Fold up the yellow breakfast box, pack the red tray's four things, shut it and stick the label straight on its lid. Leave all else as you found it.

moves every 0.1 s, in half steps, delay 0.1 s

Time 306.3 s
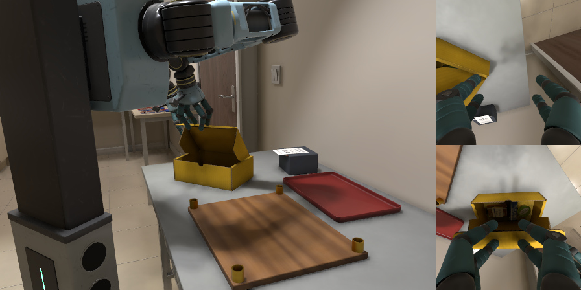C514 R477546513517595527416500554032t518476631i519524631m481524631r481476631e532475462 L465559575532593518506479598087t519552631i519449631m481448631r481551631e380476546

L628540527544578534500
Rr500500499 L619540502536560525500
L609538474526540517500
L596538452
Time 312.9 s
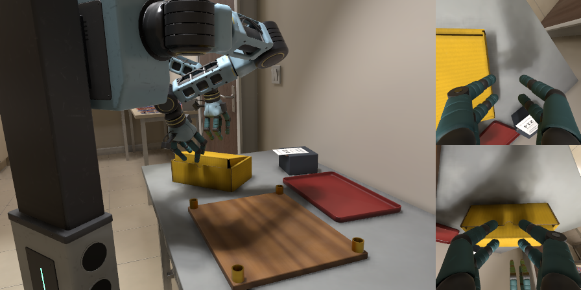C514 R472568503526586544414500551032t518476631i519524631m481524631r481476631e526488468 L494563554515597519549476584033t519524631i519474631m481475631r481524631e415480539

R500498500498500500500 L492498500t500496499i500505499m500507498r500493498
R509488516487500507500 L460494516t500499500i500503500m500501500r500499500e468484513
R519476535474498513500e527468480 L426490536i500501500e436476525
R527464552465498519500 L394488550e409472533
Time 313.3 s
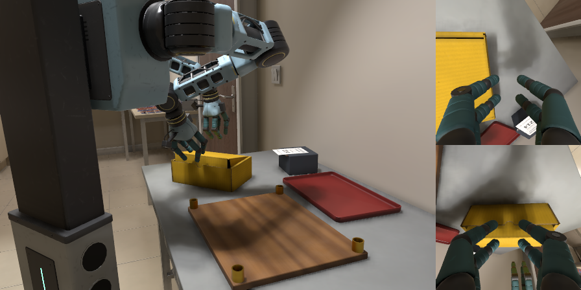C514 R473567504524589539414501551032t518476631i519524631m481524631r481476631e528487467 L490562556515597519549476584028t519522631i519478631m481479631r481521631e411478540

R528458558460496522500 L379486555t500501500e392474532
R526464560460496524500 L370488543r500501500e387478527
R528474558462496524500 L366490523500498502500e381474518
R527490554464498524500 L365494497503496504500e386482511
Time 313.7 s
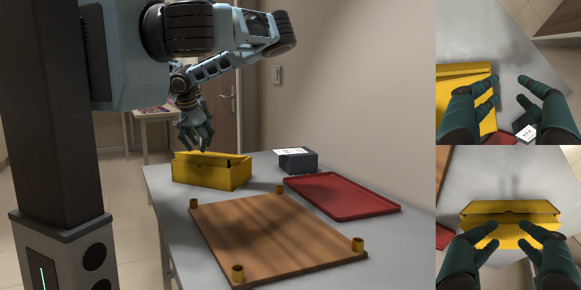C514 R478562513512597519413501549032t518476631i519524631m481524631r481476631e531482464 L471560563516597519549475584029t519523631i519478631m481478631r481522631e394474545

R526506548466500521500 L367498478505496505500e378496504
R520524539471500518500 L386500470505496505500e394504499
R516538529478500515500 L409500474503496504500
R509552516 L443500481
